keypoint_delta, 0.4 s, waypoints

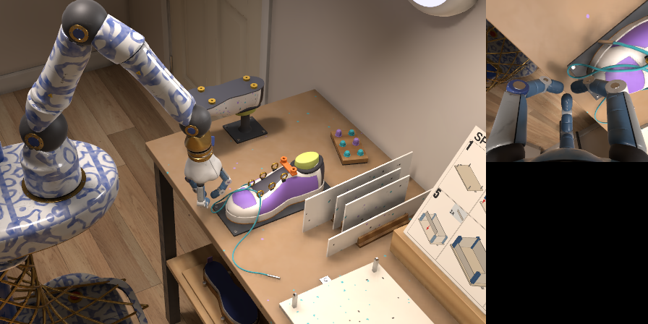R -65 1264 1352, 10 99 4, 77 -6 -64, 13, tips 0 -14 133, 13 8 133, -13 7 132. Base. Camera 1313, 1 65 76, 100 -2 0

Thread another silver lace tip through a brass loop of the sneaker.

R514473545529501467529486456t500500500i500501500m500500500
